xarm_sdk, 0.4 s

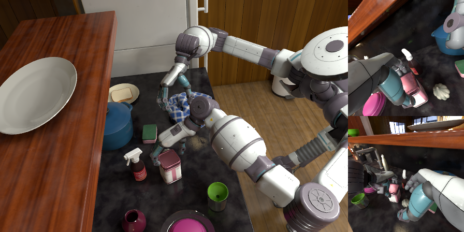R 748 -82 237, -10 56 -82, 98 19 0, 74, tips 21 11 153, 30 105 154, 6 105 154. L 836 71 128, 15 0 -99, -97 -21 -15, 85, tips 21 -5 153, 30 -110 155, 6 -111 155. Camera 914 765 1008, -12 -71 -69, -97 23 -7
right.set_servo_cartesian([748.2, -82.3, 236.8, 179.8, -34.8, 100.9])
right.set_gripper_position(530)
right.move_thumb(21.3, 10.8, 153.0)
right.move_index(29.6, 105.5, 154.3)
right.move_middle(5.7, 105.4, 154.2)
left.set_servo_cartesian([836.2, 70.6, 128.3, -171.5, -1.8, -77.9])
left.set_gripper_position(609)
left.move_thumb(21.5, -4.9, 153.2)
left.move_index(30.0, -110.1, 155.1)
left.move_middle(5.6, -110.9, 154.9)

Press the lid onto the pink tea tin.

right.set_servo_cartesian([748.2, -82.3, 236.7, 179.8, -34.8, 100.8])
right.set_gripper_position(532)
right.move_thumb(21.5, 9.9, 153.3)
right.move_index(29.5, 105.7, 154.3)
right.move_middle(5.7, 104.8, 154.2)
left.set_servo_cartesian([833.6, 79.3, 157.5, -171.5, -1.8, -77.9])
left.set_gripper_position(603)
left.move_thumb(21.4, -5.6, 153.2)
left.move_index(29.9, -110.4, 155.0)
left.move_middle(5.6, -110.4, 154.9)
